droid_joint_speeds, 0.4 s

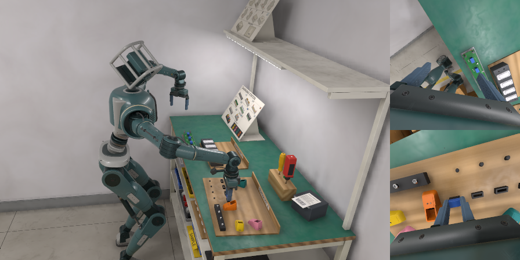R joints 95 70 -111 74 -84 75 8, 463 -519 35, 0 0 -100, 9 100 0, 25. L joints 134 66 -117 127 -68 91 -77, 337 259 213, 0 0 -100, 72 -70 1, 110. Torso joints 340. Base. Camera -8 -1767 997, 20 88 -42, 98 -20 5

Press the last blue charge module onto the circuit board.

[0.31, 0.05, -0.02, 0.62, -0.07, 0.23, 0.54, 1.00, 0.00, -0.01, 0.00, 0.00, 0.00, 0.00, 0.00, 0.00, 0.000, 0.000, 0.000, 0.000]
